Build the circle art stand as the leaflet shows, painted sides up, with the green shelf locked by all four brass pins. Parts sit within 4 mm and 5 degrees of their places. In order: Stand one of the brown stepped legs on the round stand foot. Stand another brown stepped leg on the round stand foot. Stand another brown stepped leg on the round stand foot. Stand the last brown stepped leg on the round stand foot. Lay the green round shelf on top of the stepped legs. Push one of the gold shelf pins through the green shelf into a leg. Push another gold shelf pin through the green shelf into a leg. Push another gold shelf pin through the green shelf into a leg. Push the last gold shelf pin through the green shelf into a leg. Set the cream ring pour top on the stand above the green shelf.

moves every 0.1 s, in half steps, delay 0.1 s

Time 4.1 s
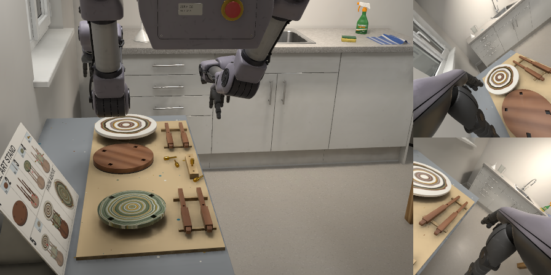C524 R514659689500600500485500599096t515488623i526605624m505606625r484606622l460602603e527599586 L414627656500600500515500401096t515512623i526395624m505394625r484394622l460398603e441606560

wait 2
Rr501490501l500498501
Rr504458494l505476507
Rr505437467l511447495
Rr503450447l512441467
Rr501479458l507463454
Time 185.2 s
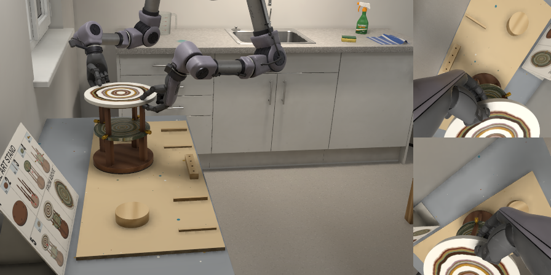C524 R407638683542537417482593532012t514533624i521559627m505560625r488543556l472540551e440607779 L453637645410536523466407511012t515467624i522440625m505440626r488457555l472460551e559605675

Rt501492500i501509499m500509500r500499505l500499504 Lt501508500i501493500m500493500r500502506l501502505
Ri501506499m500506500r500499505l500499505 Lt500506500i500496500r500502507l501502505
Rt501497501m500502501r500499506l500499505 Lt500502500i500498500r500502506l500501505
Rt500500501m500499501r500499505l500499504 Lr500501504l500500504
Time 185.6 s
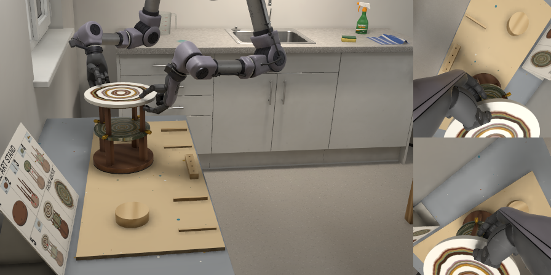C524 R407638683542537417481593532028t515525624i522568625m505569625r488541561l473539555e440607779 L453638645410536523466407511027t515475624i522433625m505433626r489459562l473462556e558605675

R499500501r500499504l500499503 L503500497r500500503
R486498511t500501500m500499500 L514498486
R469496525 L531496472500502500500r500500501
R457488542l500500501 L554488464
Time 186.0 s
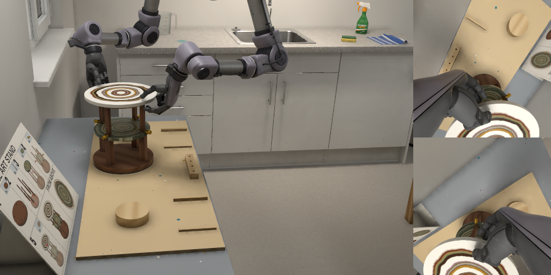C524 R405637684542537417481593532027t515526625i522568625m505568626r489540566l473538559e439607780 L455637643410536523466407511027t515474624i522433625m505433626r489460566l473462559e560605673

R456478555 L569478465
R476468566 L579468483
R498462566 L576462503
R511464559 L568464512
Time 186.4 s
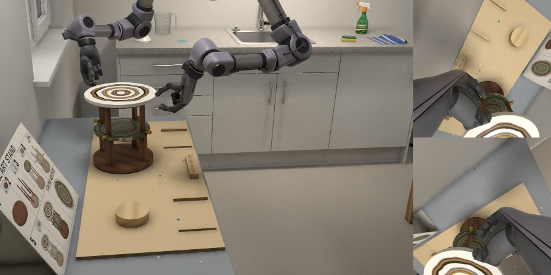C524 R398632696542537417481593532026t515526625i522568625m505568626r489540566l473538560e429601792 L469632638410536524465407512027t515474624i522433625m505433626r489460566l473462559e576593659

R510470547 L552470510
R504482524499500499500 L528484506
R501492510
hold
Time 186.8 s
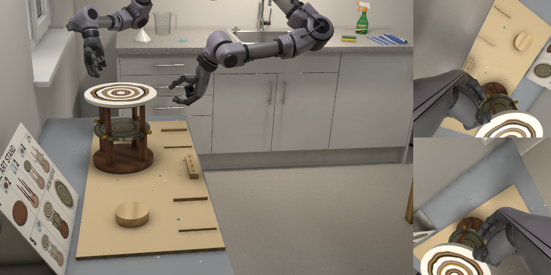C524 R400627704542536417482593532026t515526625i522568625m505568626r489540566l473538560e425594805 L478627640410536524466407512027t515474624i522433625m505433626r489460566l473462559e590576648

hold
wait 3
L501500501
hold
R500500503
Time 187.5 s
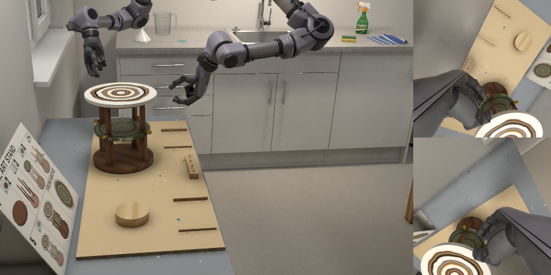C524 R400627704542536417482593532026t515526625i522568625m505568626r489540566l473538560e425594805 L478627640410536524466407512027t515474624i522433625m505433626r489460566l473462559e590576648

hold
hold
hold
hold
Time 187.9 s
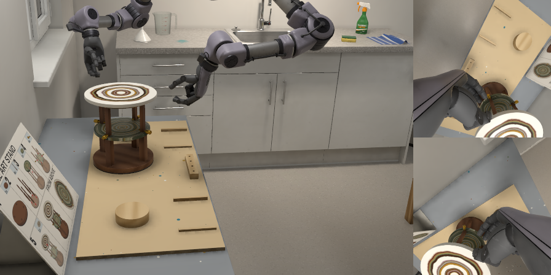C524 R400627705542536417482593532026t515526625i522568625m505568626r489540566l473538560e425594806 L478627640410536524466407512027t515474624i522433625m505433626r489460566l473462559e590576648

hold
hold
hold
hold
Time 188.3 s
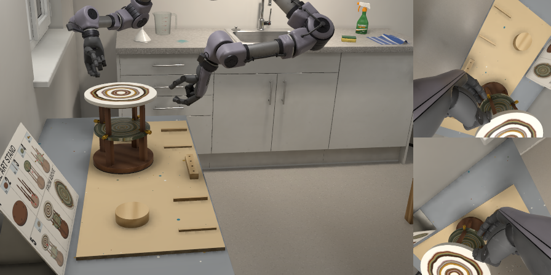C524 R400627705542536417482593532026t515526625i522568625m505568626r489540566l473538560e425594806 L478627640410536524466407512027t515474624i522433625m505433626r489460566l473462559e590576648

hold
hold
hold
hold
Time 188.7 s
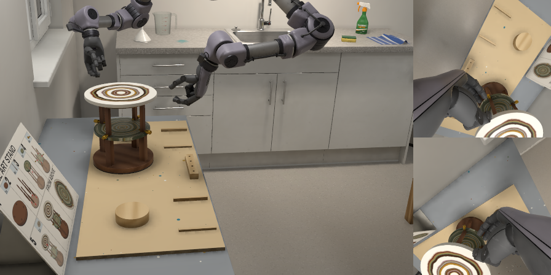C524 R400627705542536417482593532026t515526625i522568625m505568626r489540566l473538560e425594806 L478627640410536524466407512027t515474624i522433625m505433626r489460566l473462559e590576648

done
